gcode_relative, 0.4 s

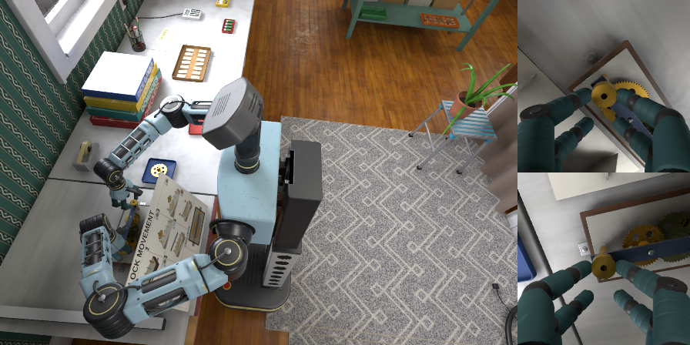R 543 -39 97, 0 0 -100, 19 98 0, 22, tips 18 -19 131, 19 19 131, -19 19 131, -19 -19 131. L 510 154 96, 0 0 -100, 79 -62 0, 22, tips 18 19 131, 19 -19 131, -19 -19 131, -19 19 131. Base. Camera 59 430 1166, -1 -53 -85, -99 -9 7

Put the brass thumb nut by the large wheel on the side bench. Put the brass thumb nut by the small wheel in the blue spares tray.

T1 G91 G1 X0.1 Y3.9 Z-0.5 A-0.2 B0.3 C12.3 S5.8
T1 M100 (thumb) 0.0 6.0 -2.5
T1 M100 (index) 0.0 -10.2 -4.5
T1 M100 (middle) 0.0 -9.4 -4.0
T1 M100 (ring) 0.0 9.4 -4.0
T2 G91 G1 X3.6 Y-2.6 Z0.7 A-0.1 B-0.4 C12.1 S4.7
T2 M100 (thumb) 0.0 -8.3 -3.5
T2 M100 (index) 0.0 12.8 -5.6
T2 M100 (middle) 0.0 13.7 -6.4
T2 M100 (ring) 0.0 -13.6 -6.4
